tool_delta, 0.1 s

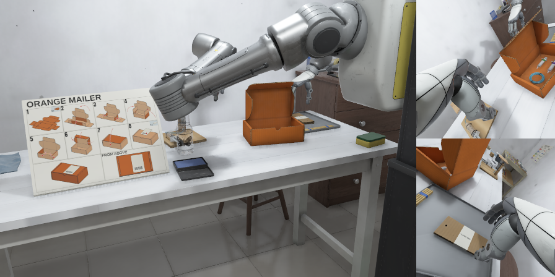R 419 428 1742, -1 100 0, -98 -1 -22, 73, tips 11 6 134, 25 96 135, 7 96 135, -12 96 132. L 29 300 1400, 2 99 13, -19 13 -97, 59, tips 12 -13 134, 25 -88 135, 7 -88 135, -12 -89 131. Base. Camera 1263, -1 32 95, 100 3 0

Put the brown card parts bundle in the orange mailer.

R499499502502500499499t500501500i500499500m500499500r500499500 L499500501500500500499t500500500i500500500m499500500r500500500 B500500500
